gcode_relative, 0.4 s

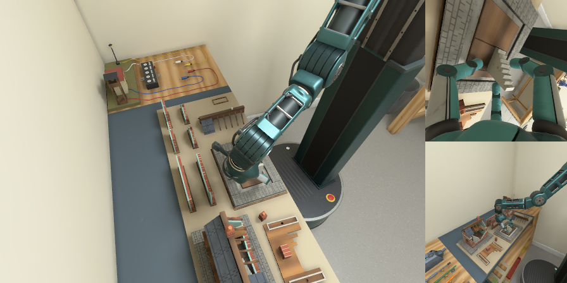R 454 118 71, -50 -16 -85, -86 21 47, 58, tips 0 -37 152, 32 19 153, -32 19 152. Base. Camera 707 403 705, -24 -55 -80, -90 44 -4

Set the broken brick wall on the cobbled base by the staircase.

G91 G1 X0.7 Y0.4 Z34.0 A-0.3 B-0.5 C-0.5 S54.9
M100 (thumb) 0.0 1.6 -0.4
M100 (index) -2.7 -1.3 -0.1
M100 (middle) 1.7 -0.9 0.1
